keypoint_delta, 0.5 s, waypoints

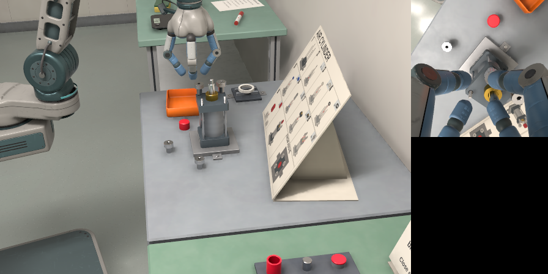R -53 552 1281, 0 100 0, 100 0 2, 34, tips 0 -27 158, 27 0 158, 0 27 157, -27 0 157. Base. Camera 767, -2 51 86, 100 4 0

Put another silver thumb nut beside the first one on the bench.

R511540516498500504506500496t500500500i500500500m500500500r500500500
